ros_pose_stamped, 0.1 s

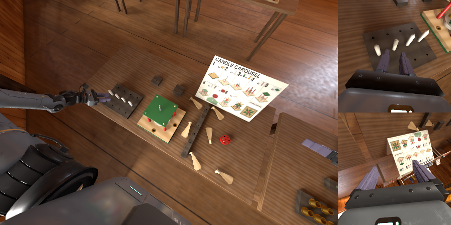R 536 -464 301, 54 45 -71, -28 89 35, 94. L 326 591 79, 66 -38 -64, -50 -87 0, 29. Base. Head 30 69. Camera 208 28 772, 31 18 -93, 50 -87 0
right_pose: {position: {x: 0.5358, y: -0.4636, z: 0.3008}, orientation: {x: -0.080, y: 0.920, z: 0.220, w: 0.314}}
right_gripper: {position: 0.0940}
left_pose: {position: {x: 0.3256, y: 0.5906, z: 0.0793}, orientation: {x: 0.875, y: -0.234, z: 0.409, w: 0.110}}
left_gripper: {position: 0.0295}
base: {forward: 0.0000, left: 0.0000, turn_left: 0.000}
head: {pan: 0.524, tilt: 1.200}

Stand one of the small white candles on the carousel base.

right_pose: {position: {x: 0.5358, y: -0.4637, z: 0.3011}, orientation: {x: -0.080, y: 0.920, z: 0.220, w: 0.314}}
left_pose: {position: {x: 0.3479, y: 0.5781, z: 0.0703}, orientation: {x: 0.875, y: -0.234, z: 0.408, w: 0.111}}
